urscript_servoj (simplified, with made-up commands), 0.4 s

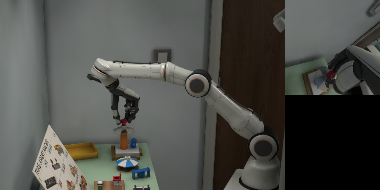R joints -11 43 48 -84 138 65, 702 -1 933, 0 1 -100, -37 -93 -1, 33, tips 21 40 177, 34 94 178, 9 94 178, -14 57 94, -30 56 85. Torso joints 345. Camera -198 1708 1581, 41 -87 -26, -90 -43 1
servoj([-0.1871, 0.7562, 0.8328, -1.4697, 2.4119, 1.1337])
rq_move(194)
set_thumb([0.021, 0.040, 0.177])
set_index([0.034, 0.094, 0.178])
set_middle([0.009, 0.094, 0.178])
set_ring([-0.014, 0.057, 0.094])
set_little([-0.030, 0.056, 0.085])
set_torso([0.345])

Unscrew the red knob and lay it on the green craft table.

servoj([-0.1896, 0.7321, 0.8721, -1.4398, 2.3564, 1.1446])
rq_move(217)
set_thumb([0.021, 0.042, 0.177])
set_index([0.034, 0.084, 0.178])
set_middle([0.009, 0.086, 0.178])
set_ring([-0.014, 0.057, 0.093])
set_little([-0.030, 0.055, 0.085])
